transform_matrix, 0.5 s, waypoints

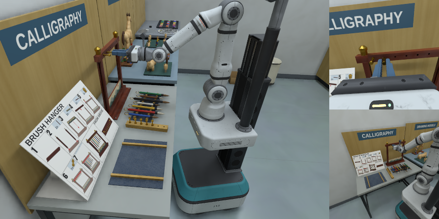R 587 -77 344, 97 -23 1, -23 -97 0, 11. Base. Camera 507 957 687, -14 -82 -56, -99 16 2
matrix: -0.007 -0.233 0.973 0.587 -0.002 -0.973 -0.233 -0.077 1.000 -0.003 0.006 0.344; gripper: 0.011
base: 0.000 0.000 0.000

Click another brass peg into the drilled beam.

matrix: -0.005 -0.221 0.975 0.605 -0.001 -0.975 -0.221 -0.081 1.000 -0.003 0.004 0.344; gripper: 0.000
